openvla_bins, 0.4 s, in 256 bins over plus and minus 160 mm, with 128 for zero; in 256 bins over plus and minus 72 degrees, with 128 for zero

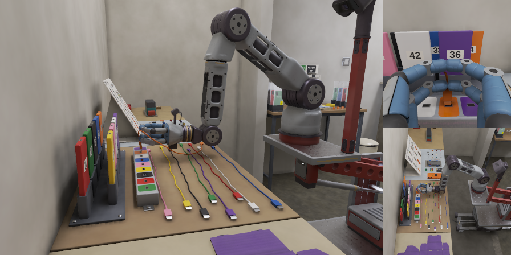R -179 20 911, -97 -2 -24, -23 -21 95, 0, tips 18 -6 130, 18 4 130, -18 7 131, -18 -8 131. Base. Camera 310, 0 -98 -21

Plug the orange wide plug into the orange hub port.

127 133 129 128 128 128 1 128 128 128 128 128 128 128 128 128 128 128 128 128 128 128
